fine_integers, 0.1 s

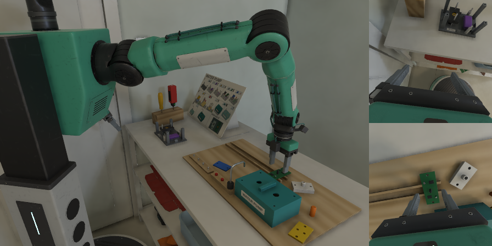R 227 -756 64, -1 0 -100, -78 -62 1, 58. L 450 35 96, 33 -41 -85, -78 -62 0, 110. Base. Camera -644 -571 610, 90 19 -40, 20 -98 -3
22721,-75648,6407,28302,-13597,-145,5783,44981,3496,9604,25387,-12219,7223,11000,0,0,0

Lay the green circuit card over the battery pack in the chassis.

22742,-75648,5484,28334,-13536,-153,5783,44973,3485,9612,25384,-12217,7226,11000,0,-1,-2
